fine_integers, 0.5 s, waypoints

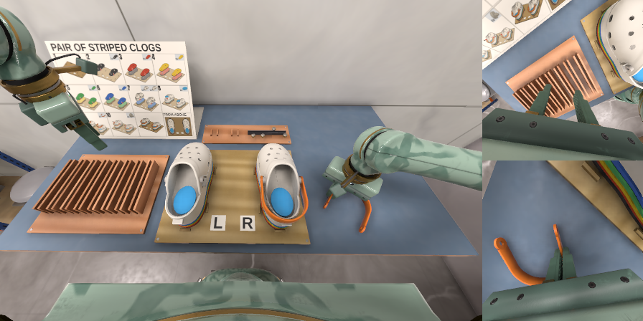R 373 -271 10, 0 -1 -100, 64 77 0, 3. L 444 350 171, 0 0 -100, -71 -70 0, 44. Base. Head 0 55. Camera 180 0 457, 57 0 -82, 0 -100 0
37326,-27114,1017,10645,29515,-95,320,44415,34991,17063,28954,-12152,-15,4380,0,0,0,7,9596

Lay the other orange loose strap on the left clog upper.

37326,-27111,4927,10647,29514,-96,30,44422,35002,17056,28953,-12151,-15,4379,-1,0,-2,9,9596
